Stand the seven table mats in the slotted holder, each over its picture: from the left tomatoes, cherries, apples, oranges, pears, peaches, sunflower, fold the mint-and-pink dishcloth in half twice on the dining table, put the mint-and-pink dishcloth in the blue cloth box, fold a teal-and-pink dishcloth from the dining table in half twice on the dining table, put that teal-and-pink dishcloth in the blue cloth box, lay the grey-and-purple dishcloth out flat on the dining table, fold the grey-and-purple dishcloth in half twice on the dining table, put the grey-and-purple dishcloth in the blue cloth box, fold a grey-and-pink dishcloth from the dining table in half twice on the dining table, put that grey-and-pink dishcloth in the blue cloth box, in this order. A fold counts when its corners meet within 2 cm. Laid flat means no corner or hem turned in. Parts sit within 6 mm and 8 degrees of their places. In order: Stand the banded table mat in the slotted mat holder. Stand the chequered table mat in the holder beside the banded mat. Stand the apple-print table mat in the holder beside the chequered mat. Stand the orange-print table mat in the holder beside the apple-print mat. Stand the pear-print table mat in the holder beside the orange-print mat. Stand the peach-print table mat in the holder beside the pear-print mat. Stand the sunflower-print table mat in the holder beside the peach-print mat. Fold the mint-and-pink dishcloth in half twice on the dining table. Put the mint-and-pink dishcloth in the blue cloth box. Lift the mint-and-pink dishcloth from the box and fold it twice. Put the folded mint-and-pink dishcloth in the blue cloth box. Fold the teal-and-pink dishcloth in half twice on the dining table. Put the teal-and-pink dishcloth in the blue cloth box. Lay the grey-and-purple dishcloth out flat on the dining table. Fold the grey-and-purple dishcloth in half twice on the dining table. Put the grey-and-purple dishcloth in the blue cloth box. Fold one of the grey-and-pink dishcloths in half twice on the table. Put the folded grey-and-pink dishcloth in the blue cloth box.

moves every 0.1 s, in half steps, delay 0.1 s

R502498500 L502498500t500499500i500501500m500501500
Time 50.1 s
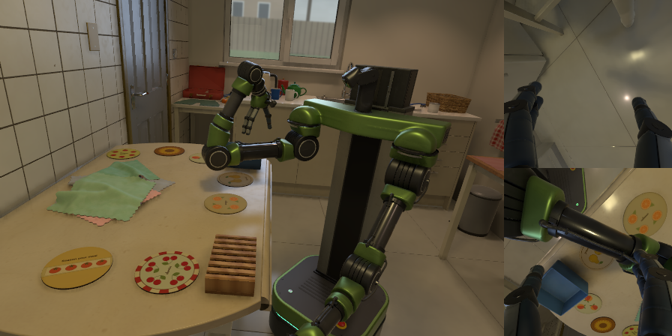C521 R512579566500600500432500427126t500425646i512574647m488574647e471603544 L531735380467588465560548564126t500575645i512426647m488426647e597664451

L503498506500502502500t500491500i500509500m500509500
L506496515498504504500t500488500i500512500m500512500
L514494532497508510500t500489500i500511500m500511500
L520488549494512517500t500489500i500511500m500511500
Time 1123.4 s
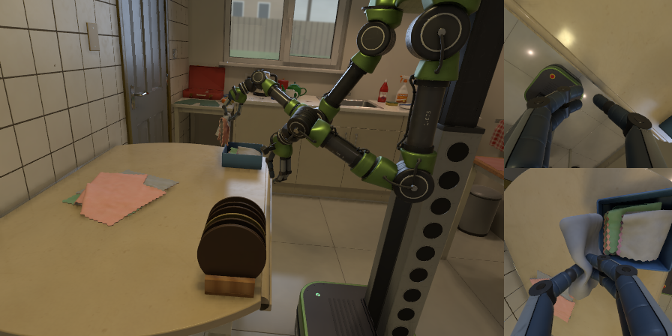C521 R478584635468595501595533497000t500489645i512505647m488506647e578569588 L526603496493599511445487582014t500516645i512485647m488485647e616581449

R499514526502502504500
R502516516
R505518509
R504516502
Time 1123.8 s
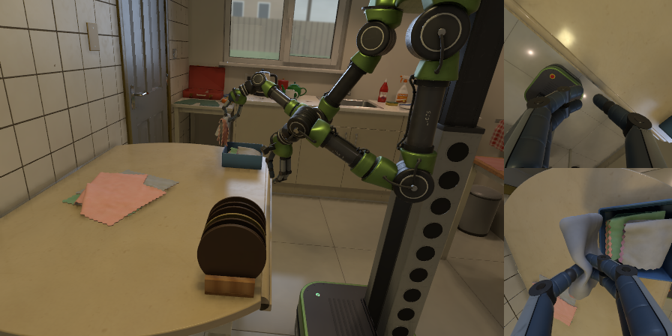C521 R477587639466594502594534496000t500489645i512505647m488505647e579569589 L526603496493599511445487582014t500516645i512485647m488485647e616581449

R504514500
hold
R502504498
hold
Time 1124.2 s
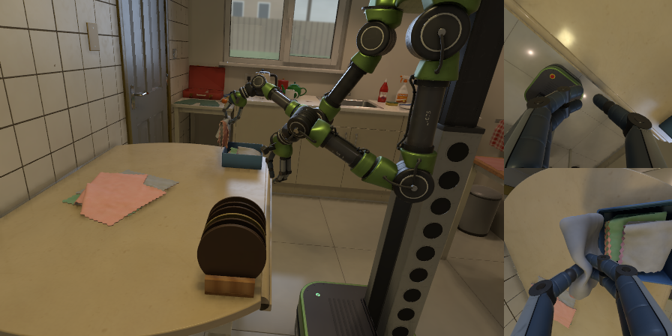C521 R478590639466594502594534496000t500489645i512505647m488505647e580570589 L526603496493599511445487582014t500516645i512485647m488485647e616581449

hold
R502498498
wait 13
R504498498m500479489
R508498497
R515500496
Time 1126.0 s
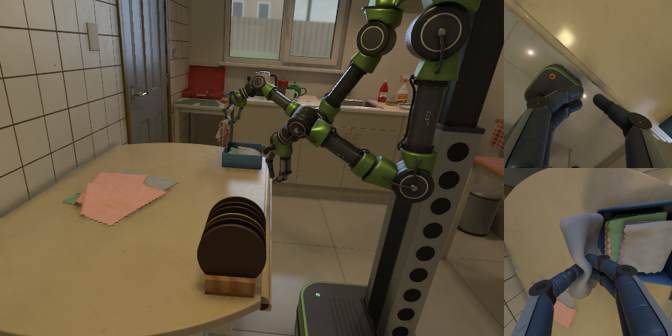C521 R478590639466594502594534496000t500489645i512505647m488505647e580570588 L526603496493599511445487582014t500516645i512485647m488485647e616581449

R519502494
R523508495
R521512494
R517516494
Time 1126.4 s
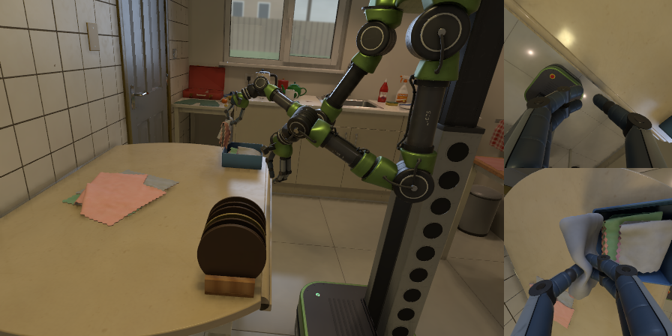C521 R481591638466594502594534496000t500489645i512505647m488505647e582571587 L526603496493599511445487582014t500516645i512485647m488485647e616581449

R513518495
R510522497
R510524497
R510522497
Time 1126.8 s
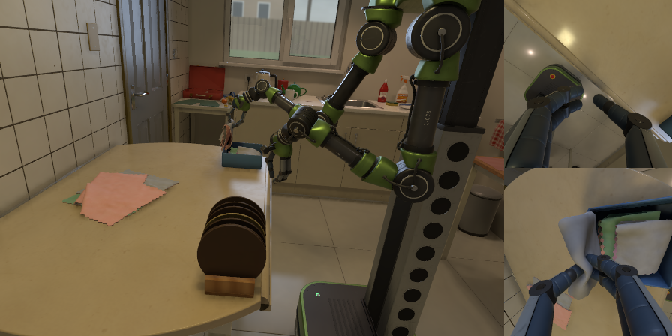C521 R483595638466594502594534496000t500489645i512505647m488505647e584572586 L526603496493599511445487582014t500516645i512485647m488485647e616581449

R510520497
R512518497
R512518497
R514518498
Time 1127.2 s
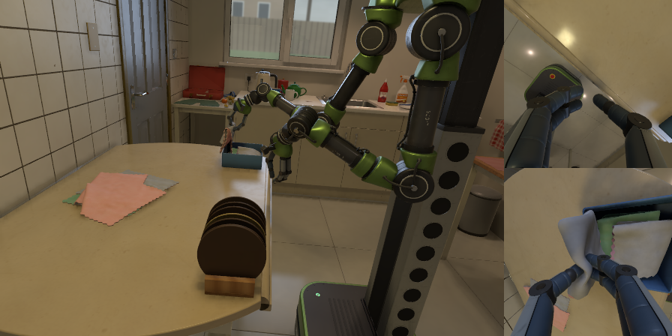C521 R485599638466594502594534496000t500489645i512505647m488505647e586573585 L526603496493599511445487582014t500516645i512485647m488485647e616581449

R514516498
R517514496
R517512496
R519512496
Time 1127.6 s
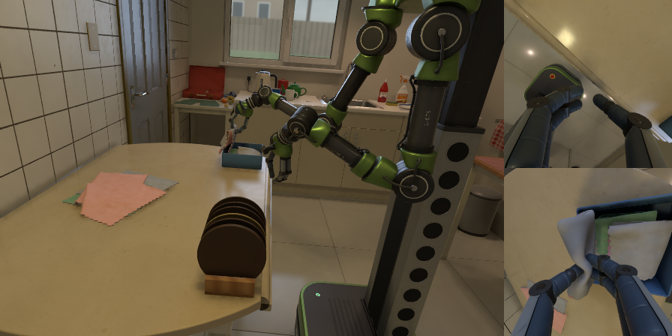C521 R487602638466594502594534496000t500489645i512505647m488505647e589574583 L526603496493599511445487582014t500516645i512485647m488485647e616581449

R518508498
R520506498
R520504498
R521506496
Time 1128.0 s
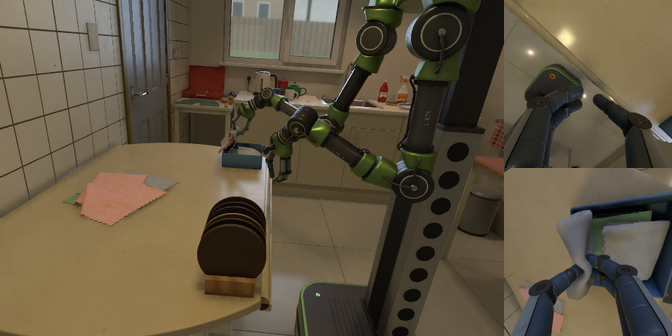C521 R490603638466594502594534496000t500489645i512505647m488505647e591575582 L526603496493599511445487582014t500516645i512485647m488485647e616581449

R519506496
R514504498
R510502497
hold
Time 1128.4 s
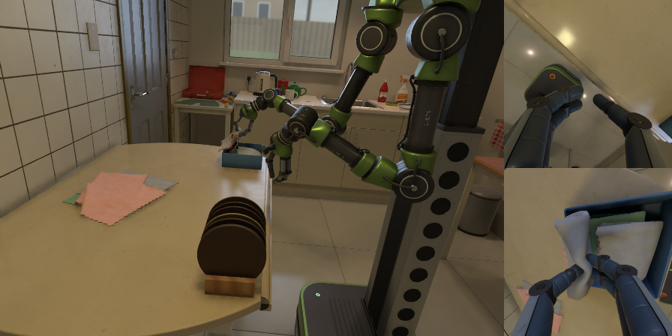C521 R492605637466594502594534496000t500489645i512505647m488505647e593576581 L526603496493599511445487582014t500516645i512485647m488485647e616581449

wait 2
R502498498
hold
R502494498
R502490498498500498500
R502484498498498496500
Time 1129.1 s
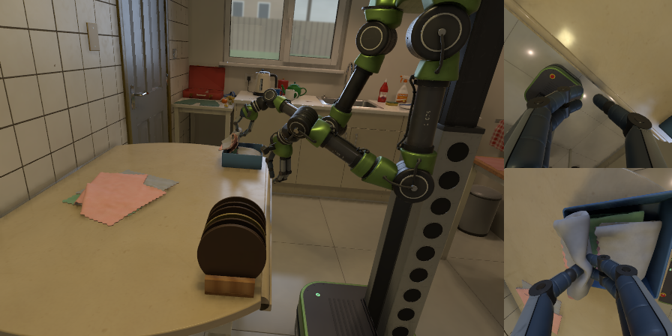C521 R493604637466594501594534496000t500489645i512505647m488505647e593576581 L526603496493599511445487582014t500516645i512485647m488485647e616581449

R502480498499498494500
R502476498501498494500
R502472498501498494500
R500472498501498494500
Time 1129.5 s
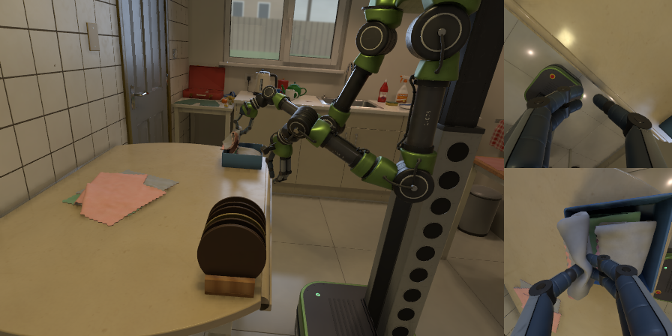C521 R493600637470595501595530497000t500489645i512505647m488505647e591575583 L526603496493599511445487582014t500516645i512485647m488485647e616581449

R500472498501498492500
R498474498499498492500
R496474498499500494500
R494476497499498494500
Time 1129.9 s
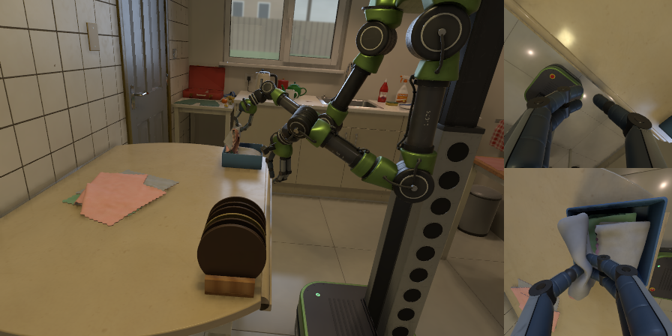C521 R492597637474596500596526498000t500489645i512505647m488505647e588574585 L526603496493599511445487582014t500516645i512485647m488485647e616581449

R494476497501498492500
R494476497501498492500
R494478497
R494482497500500496500
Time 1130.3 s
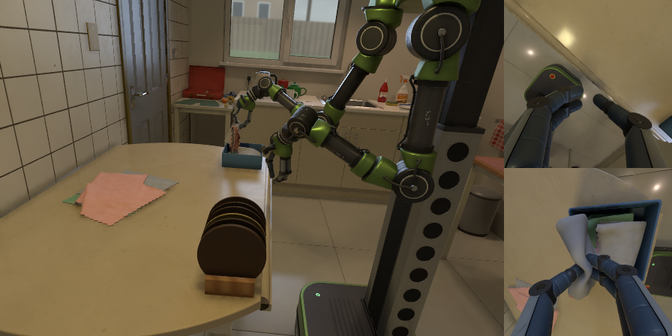C521 R491593637478597500597522499000t500489645i512505647m488505647e585572586 L526603496493599511445487582014t500516645i512485647m488485647e616581449

R497486496500500496500
hold
hold
hold
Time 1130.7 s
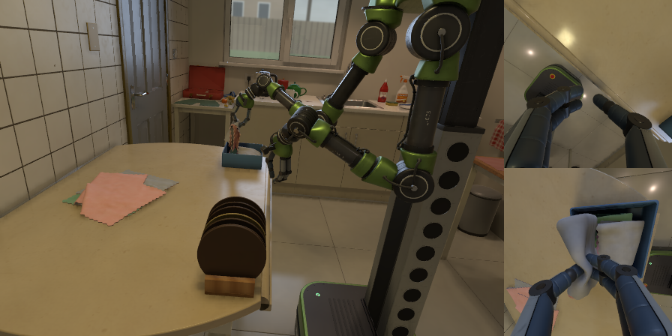C521 R491592637479598500598521499000t500489645i512505647m488505647e583572587 L526603496493599511445487582014t500516645i512485647m488485647e616581449

hold
hold
hold
hold
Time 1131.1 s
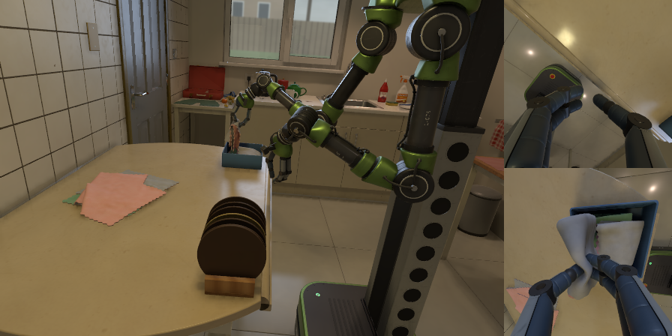C521 R491592637479598500598521499000t500489645i512505647m488505647e583572587 L526603496493599511445487582014t500516645i512485647m488485647e616581449

hold
hold
hold
hold
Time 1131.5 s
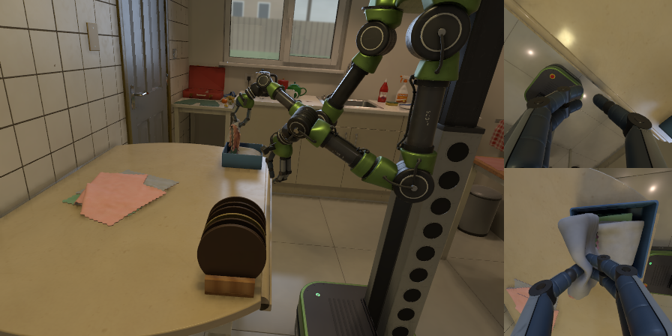C521 R491592637479598500598521499000t500489645i512505647m488505647e583572587 L526603496493599511445487582014t500516645i512485647m488485647e616581449

hold
hold
hold
hold
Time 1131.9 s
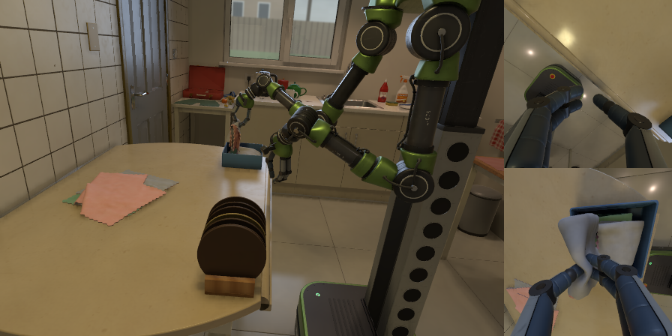C521 R491592637479598500598521499000t500489645i512505647m488505647e583572587 L526603496493599511445487582014t500516645i512485647m488485647e616581449

R500498498
R496498498500504500500
R490500497500508500500
R486502496500514498500
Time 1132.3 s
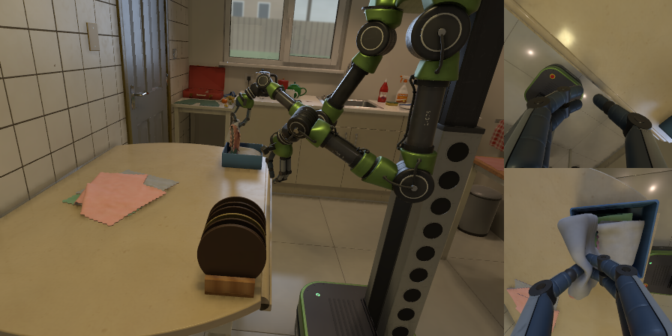C521 R490592637479598501598521497000t500489645i512505647m488505647e583572587 L526603496493599511445487582014t500516645i512485647m488485647e616581449

R484504496500516498500
R482506496500516498500
R486510496500514498500
R492514497500510500500
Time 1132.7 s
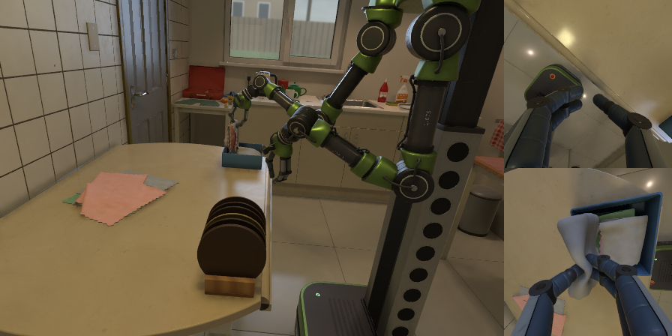C521 R487593636481598502597519489000t500489645i512505647m488505647e581571586 L526603496493599511445487582014t500516645i512485647m488485647e616581449

R498518498500506500500
R502520498
R504520498
R506518497
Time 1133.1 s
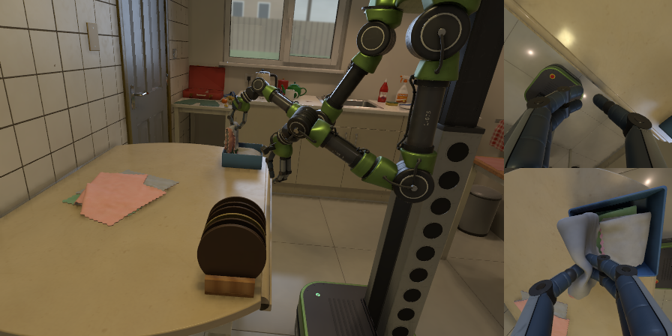C521 R486597636481598503597519486000t500489645i512505647m488505647e582572585 L526603496493599511445487582014t500516645i512485647m488485647e616581449

R508518497
R510516499502500502500
R512516499
R512514499
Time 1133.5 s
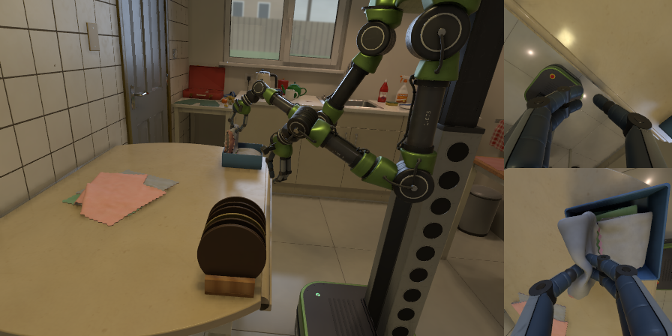C521 R488600636481598503597520486000t500489645i512505647m488505647e584573584 L526603496493599511445487582014t500516645i512485647m488485647e616581449

R514510500500500502500
R516510500500500504500
R518508500
R520506500
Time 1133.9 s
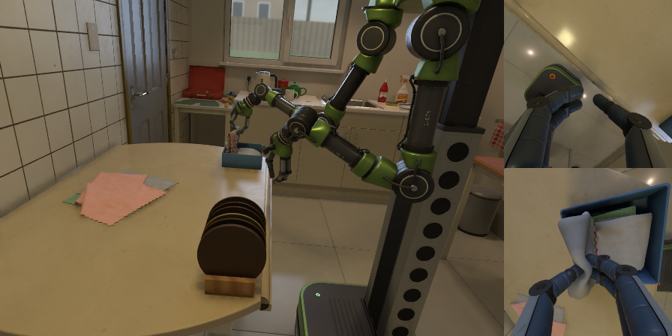C521 R490603636479598503597521486000t500489645i512505647m488505647e586574583 L526603496493599511445487582014t500516645i512485647m488485647e616581449

R520504500500498502500
R520506500
R520506500
R520504500
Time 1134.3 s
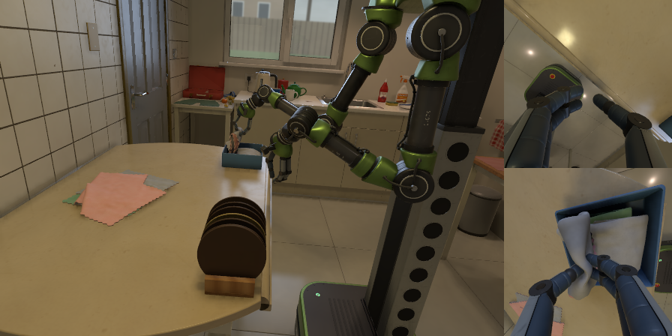C521 R493604637478598502597522487000t500489645i512505647m488505647e589575582 L526603496493599511445487582014t500516645i512485647m488485647e616581449

R520502502
R520502500
R520502500
R518502500
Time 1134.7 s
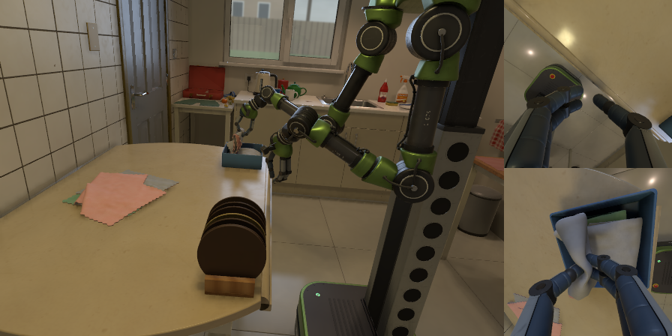C521 R496605637478598502597522487000t500489645i512505647m488505647e591576581 L526603496493599511445487582014t500516645i512485647m488485647e616581449

R514500502
R512498501
hold
hold
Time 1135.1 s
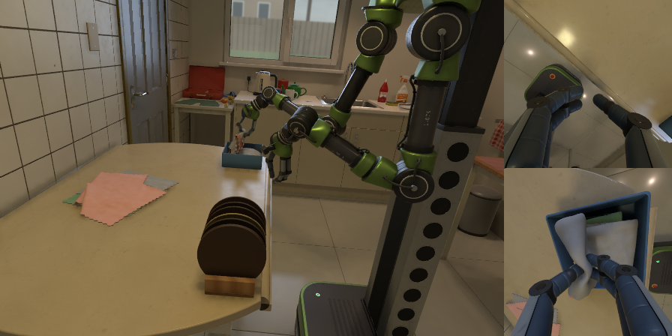C521 R498605638478598503597522487000t500489645i512505647m488505647e592576581 L526603496493599511445487582014t500516645i512485647m488485647e616581449

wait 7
R500500498
R500502498
R498504498
R498504498
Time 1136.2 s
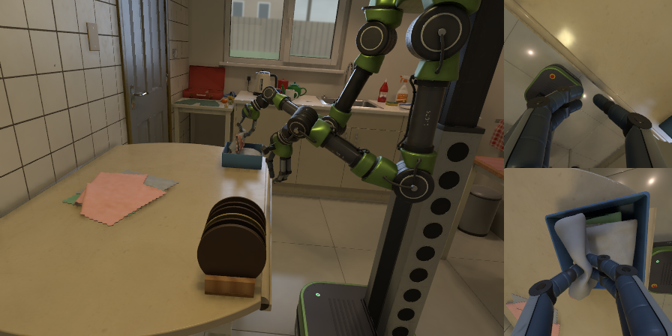C521 R498605638478598502597522487000t500489645i512505647m488505647e592576581 L526603496493599511445487582014t500516645i512485647m488485647e616581449

R498506498
R496506500
R496508500
R496508498
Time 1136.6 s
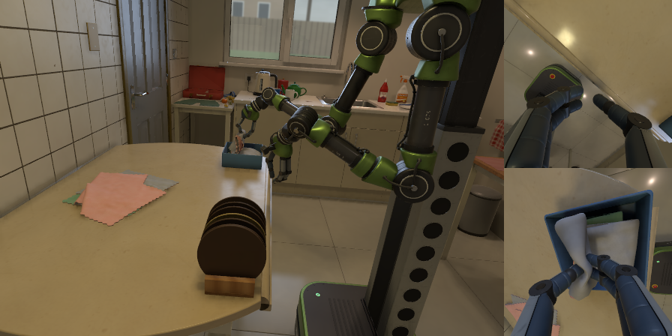C521 R497607638478598503597522487000t500489645i512505647m488505647e592576581 L526603496493599511445487582014t500516645i512485647m488485647e616581449

R498508498
R498508498
R498506498
hold
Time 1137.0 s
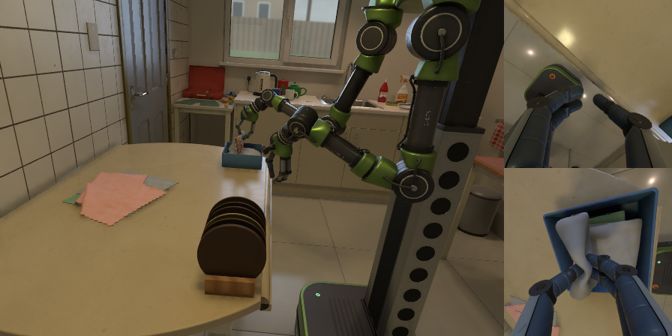C521 R497608638478598502597522487000t500489645i512505647m488505647e592576581 L526603496493599511445487582014t500516645i512485647m488485647e616581449

hold
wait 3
R502500498
R506502499
R510506497502502500500
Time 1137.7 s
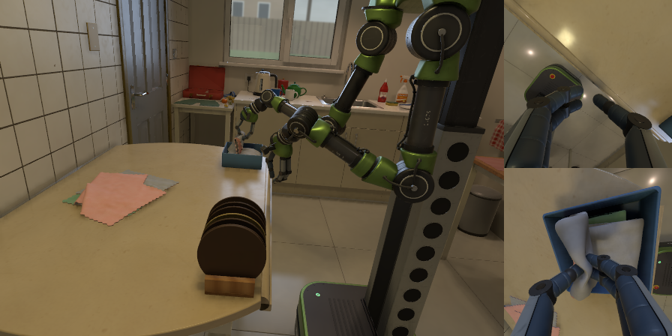C521 R497609637478598503597522487000t500489645i512505647m488505647e592576581 L526603496493599511445487582014t500516645i512485647m488485647e616581449

R514508498
R515510496500504500500
R517510496500504500500
R514510498500506500500
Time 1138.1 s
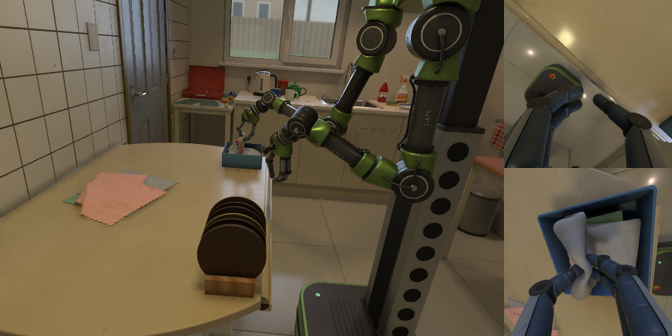C521 R499611637478598503596522485000t500489645i512505647m488505647e594577579 L526603496493599511445487582014t500516645i512485647m488485647e616581449

R516510498
R514512498500506500500
R517512496
R515510496500506500500
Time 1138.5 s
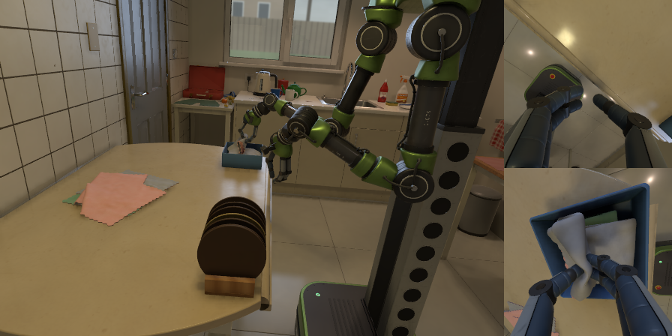C521 R501613637478598504596522483000t500489645i512505647m488505647e596578578 L526603496493599511445487582014t500516645i512485647m488485647e616581449

R515508496500506500500
R515508496500506500500
R515510496500506498500
R515510496500506498500
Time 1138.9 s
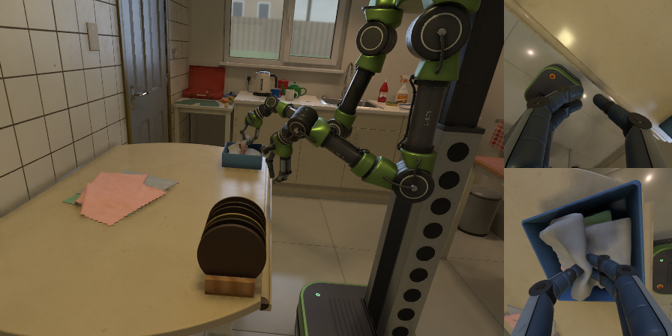C521 R503615636479598505595522479000t500489645i512505647m488505647e598578576 L526603496493599511445487582014t500516645i512485647m488485647e616581449

R513508495500506498500
R510506497500506498500
R508504497
hold
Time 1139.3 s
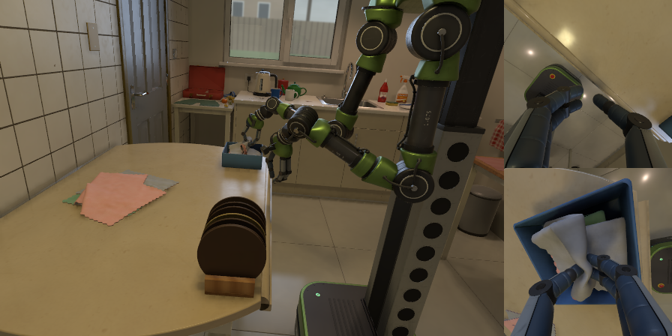C521 R505617636480598505595521476000t500489645i512505647m488505647e599579575 L526603496493599511445487582014t500516645i512485647m488485647e616581449

hold
hold
R502500498500502500500
R504500497500504500500
R507502495500506500500
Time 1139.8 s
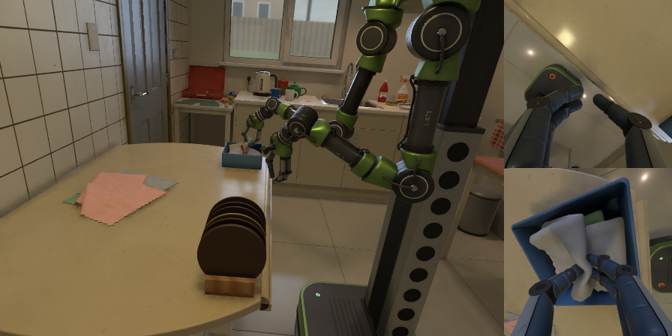C521 R505617636480598505595520475000t500489645i512504647m488505647e600579575 L526603496493599511445487582014t500516645i512485647m488485647e616581449

R507504493500510500500
R507506491500510500500
R507506491500512500500
R507506491500510498500
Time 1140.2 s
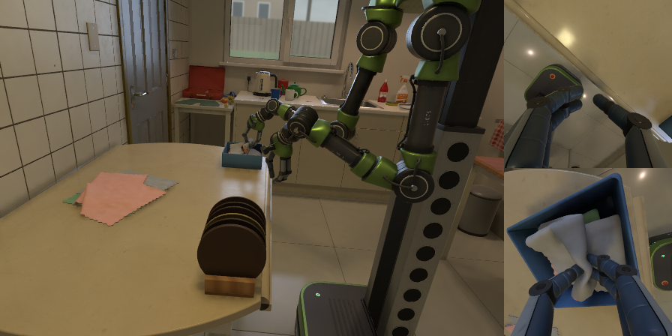C521 R506618635481598506593520469000t500489645i512504647m488505647e601579573 L526603496493599511445487582014t500516645i512485647m488485647e616581449

R509506491498512498500
R509506491498510498500
R509506493500510500500
R507504493500508500500
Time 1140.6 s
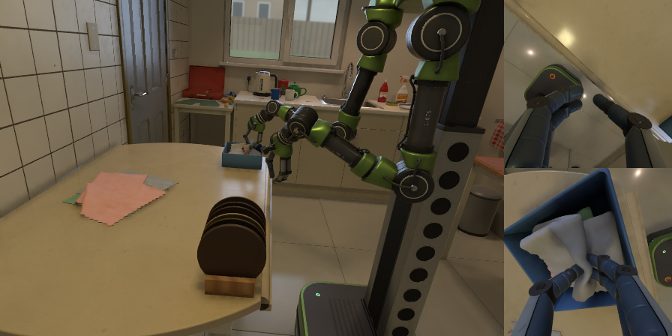C521 R507620634482598507591519464000t500489645i512504647m488505647e602579572 L526603496493599511445487582014t500516645i512485647m488485647e616581449

R505502495500508500500
hold
hold
hold
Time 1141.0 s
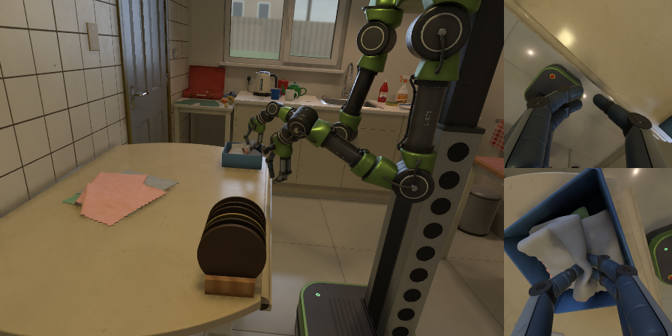C521 R508620633482598507590519461000t500489645i512504647m488505647e603580571 L526603496493599511445487582014t500516645i512485647m488485647e616581449

R500496500500498498500t500525486
R500494502t500516491i500489493m500489493
R502492500498496498500t500497498i500508498m500508498
R504492498498496498500t500484500i500522499m500521499
R506492497498496496500t500481501i500523499m500522500
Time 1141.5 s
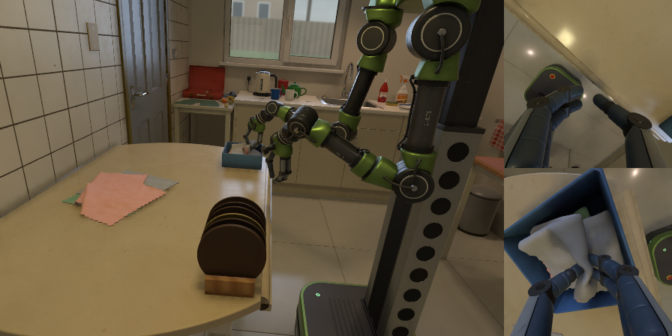C521 R508619633484598506591518463010t500485644i512512646m488513646e602579572 L526603496493599511445487582014t500516645i512485647m488485647e616581449

R506494497t500483502i500519500m500518501
R508494497498498496500t500493501i500508501m500508501
R509494495498496498500m500502500
R509494495498496498500t500501500i500499500
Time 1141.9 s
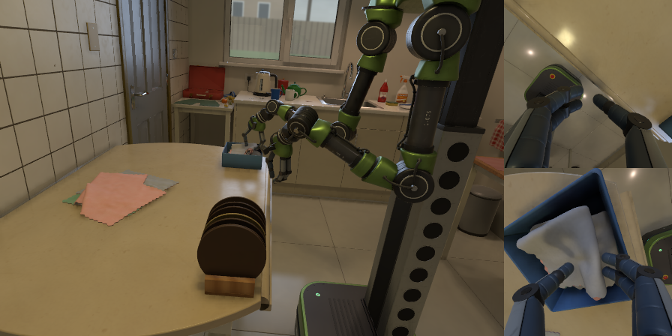C521 R509619633486599506592515464042t500470646i512529647m488529647e602579572 L526603496493599511445487582014t500516645i512485647m488485647e616581449

R509494495498496498500m500499500
hold
hold
R504494498
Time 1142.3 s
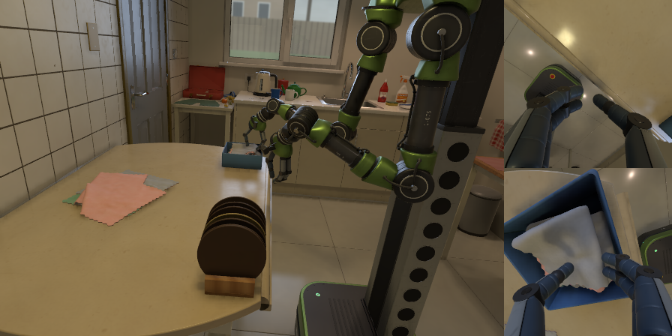C521 R510618632487599504593514466040t500471646i512528646m488528647e602579572 L526603496493599511445487582014t500516645i512485647m488485647e616581449

R504490498
R508484497
R510478497
R513474495
